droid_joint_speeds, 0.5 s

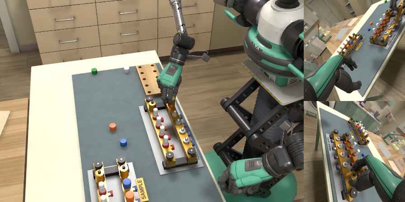R joints 102 55 -113 130 50 -48 54, 409 -70 99, 0 0 -100, 79 62 0, 21, tips 15 29 124, 24 64 125, 6 64 125, -10 42 56, -22 42 51. L joints 100 102 -96 112 105 -54 -28, 417 419 170, 0 -1 -100, -85 53 0, 42, tips 15 -18 124, 24 -75 126, 6 -75 125, -9 -40 66, -21 -39 60. Torso joints 263. Base. Camera 821 857 945, -26 -72 -65, -94 34 0

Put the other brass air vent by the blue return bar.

[0.00, 0.00, 0.00, 0.00, -0.01, 0.00, 0.00, 0.94, -0.003, 0.001, 0.000, 0.000, 0.000, 0.000, 0.000, 0.000, 0.000, 0.001, 0.003, -0.001, 0.000, 0.000, 0.000, 0.00, 0.00, 0.00, 0.00, 0.00, 0.00, 0.00, 0.57, 0.000, 0.000, 0.000, 0.000, 0.000, 0.000, 0.000, 0.000, 0.000, 0.000, 0.000, 0.000, 0.000, 0.000, 0.000, 0.000, 0.000, 0.000, 0.000]
